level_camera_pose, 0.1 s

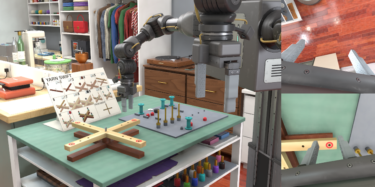R -71 472 1614, 0 100 0, 50 0 87, 48. L 149 179 674, 0 100 0, 30 0 -95, 110. Base. Camera 600, 0 24 97, 100 1 0
R482618653500600500550500587048 L537545418500600500530500405110 B500500500

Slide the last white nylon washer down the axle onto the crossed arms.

R487618667500600500545500589048
